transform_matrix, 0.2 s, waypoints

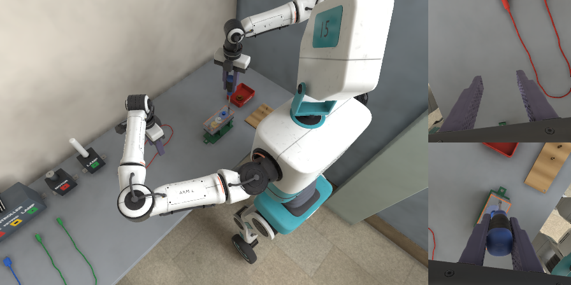R 433 -23 255, 0 2 -100, -91 -42 0, 29. L 423 365 184, 0 0 -100, 100 6 0, 54. Base. Camera -110 484 1006, 42 -32 -85, -63 -78 -2
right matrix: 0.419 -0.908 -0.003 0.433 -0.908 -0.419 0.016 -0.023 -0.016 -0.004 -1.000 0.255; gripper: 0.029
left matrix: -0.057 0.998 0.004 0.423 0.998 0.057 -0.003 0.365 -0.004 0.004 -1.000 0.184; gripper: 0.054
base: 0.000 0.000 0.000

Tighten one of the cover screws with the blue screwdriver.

right matrix: 0.438 -0.899 -0.002 0.433 -0.899 -0.438 0.012 -0.023 -0.011 -0.004 -1.000 0.256; gripper: 0.000
left matrix: -0.057 0.998 0.004 0.424 0.998 0.057 -0.003 0.365 -0.003 0.004 -1.000 0.184
